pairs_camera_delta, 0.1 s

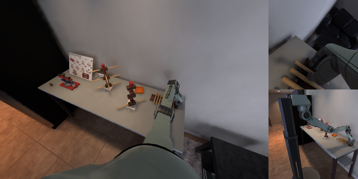R 423 135 935, -13 65 75, 91 37 -17, 18, tips 19 37 148, 31 75 150, 8 75 150, -14 48 80. Base. Head 23 46. Camera 798, 0 -70 -72

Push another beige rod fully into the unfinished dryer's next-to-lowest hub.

position x=+0 y=+3 z=+3 rotation rx=+0.1 ry=+0.1 rz=+0.0 grip=-8 thumb thumb_x=+0 thumb_y=+2 thumb_z=+0 index index_x=+0 index_y=-6 index_z=+0 middle middle_x=+0 middle_y=-5 middle_z=+0 ring ring_x=+0 ring_y=+0 ring_z=-1 | base forward=+0 left=+0 turn_left=+0.0
